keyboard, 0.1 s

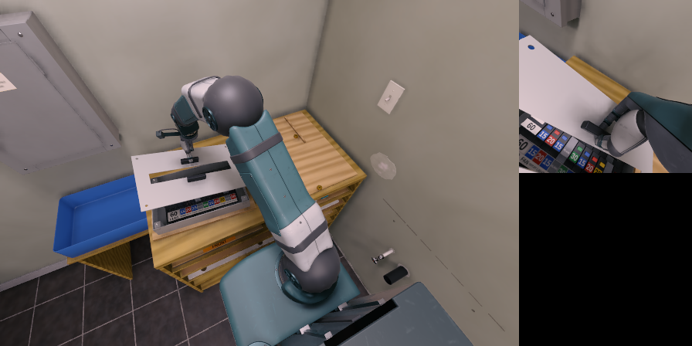R -280 641 540, -1 92 -39, -28 37 88, 2, tips 12 35 123, 17 58 125, 7 45 62. Base. Head -24 54. Camera 870, 0 81 59, 100 0 0

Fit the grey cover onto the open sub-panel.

> a1 f4 x2
